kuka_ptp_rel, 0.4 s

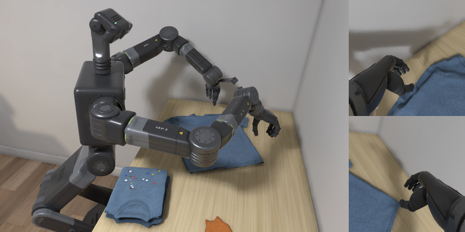R joints 89 30 -78 79 55 -71 50, 657 -140 134, 3 2 -100, 100 3 3, 40, tips 15 20 124, 21 74 125, 4 74 125, -12 74 122, -28 77 109. L joints 116 23 -122 90 80 -92 132, 555 203 110, 2 3 -100, -37 -93 -4, 40, tips 15 -19 124, 21 -74 125, 4 -75 125, -13 -74 121, -28 -76 109. Torso joints 238. Base. Camera 147 -969 791, 13 83 -54, 99 -16 -1

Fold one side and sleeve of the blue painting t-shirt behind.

R: PTP_REL {A1 0.12, A2 0.21, A3 0.02, A4 -0.18, A5 0.58, A6 -1.42, A7 0.01}
R: GRIP(39.8)
L: PTP_REL {A1 -0.46, A2 -0.09, A3 0.13, A4 -1.84, A5 0.52, A6 -0.24, A7 -0.41}
L: GRIP(40.6)
